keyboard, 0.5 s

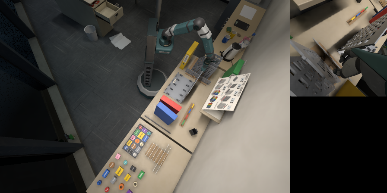R 710 1298 869, 29 80 53, -40 60 -69, 16, tips 16 43 123, 23 73 100, 4 75 106. Base. Camera 2286, 3 93 36, 100 -3 0

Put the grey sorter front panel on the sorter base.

> d2 f64 s2 e1
